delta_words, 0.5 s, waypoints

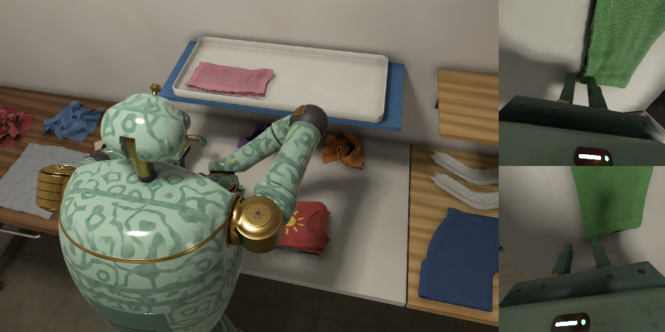R -109 1162 858, 3 99 12, 25 -13 96, 36. L -293 1200 1043, -6 96 -27, -22 -27 -94, 23. Base. Camera 1217, -3 74 67, 100 4 0

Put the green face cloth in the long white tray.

R away 1 tipaway 0 L right 3 up 12 away 12 tipaway 6 tipright 2 open 3 B500500500
